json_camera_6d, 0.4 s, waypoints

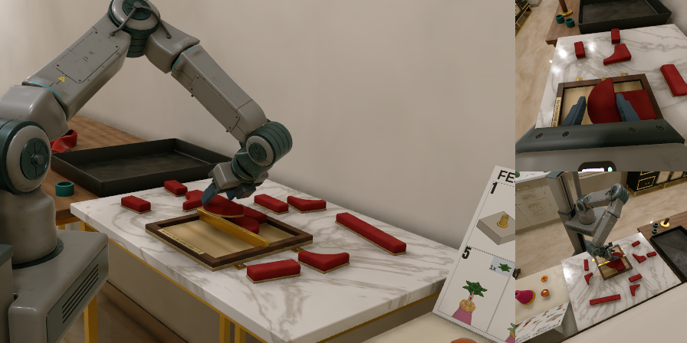R -84 53 1406, -47 47 74, 80 -13 59, 56. Base. Camera 515, 4 -96 -27
{"arm": {"position": [-0.084, 0.053, 1.406], "rotation": [-0.379, -0.871, 0.313, 0.796, -0.134, 0.591], "gripper": 0.056}, "base": [0.000, 0.000, 0.000]}

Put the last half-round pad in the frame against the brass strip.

{"arm": {"position": [-0.082, 0.075, 1.370], "rotation": [-0.395, -0.867, 0.302, 0.777, -0.140, 0.614], "gripper": 0.052}, "base": [0.000, 0.000, 0.000]}
